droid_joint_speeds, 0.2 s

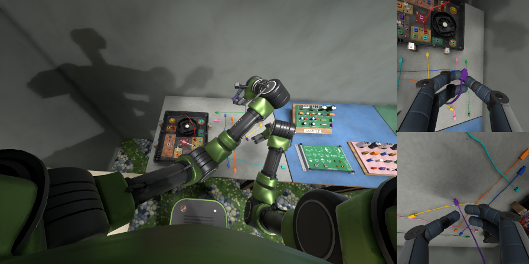R joints 15 1 121 -8 -87 -136, 505 -306 107, 18 30 -94, -59 79 14, 10, tips 0 -13 136, 12 11 134, -12 17 135. L joints -50 43 84 -54 -86 -156, 607 -154 311, 37 32 -87, 93 -7 37, 0, tips 0 10 146, 12 -10 144, -12 2 138. Torso joints 611. Base. Camera 102 2 802, 52 3 -85, 6 -100 0

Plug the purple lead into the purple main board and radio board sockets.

[0.00, 0.00, 0.00, 0.00, 0.00, 0.00, 0.89, 0.000, -0.017, 0.015, 0.000, -0.014, 0.006, 0.000, 0.005, 0.006, 0.00, 0.00, 0.00, 0.00, 0.00, 0.00, 1.00, 0.000, 0.000, 0.000, 0.000, 0.000, 0.000, 0.000, 0.000, 0.000, 0.000, 0.000, 0.000, 0.00]
